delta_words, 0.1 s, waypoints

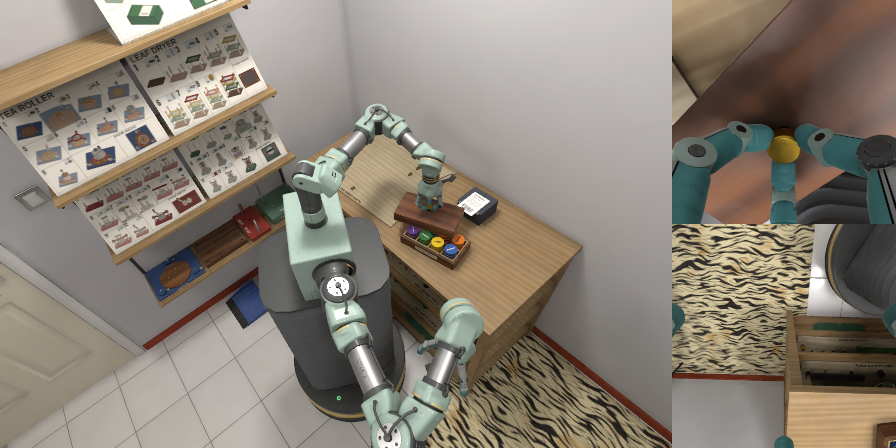R 160 1046 375, 0 100 0, -17 0 99, 142, tips 0 -82 147, 71 41 147, -71 41 147. L 202 1149 1009, 0 100 1, 74 0 -67, 16, tips 0 17 146, 14 -9 146, -12 -8 145. Base. Camera 1306, -11 76 64, 99 14 0

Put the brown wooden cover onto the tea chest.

R near 1 tipaway 0 L right 17 down 9 near 72 cw 12 close 4t500476485i470518476m528516477 B500500500
